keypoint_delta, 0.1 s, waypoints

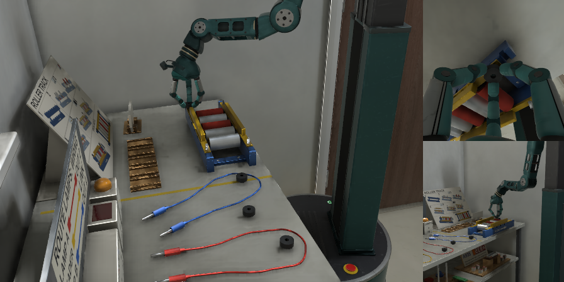R -102 530 1301, 1 100 0, 88 -1 48, 23, tips 0 -20 151, 17 10 151, -18 10 151. Base. Camera 603, -2 46 89, 100 5 0

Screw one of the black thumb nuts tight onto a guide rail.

R501500500506499515486500484t500508497i490494495m511493495 B500500500
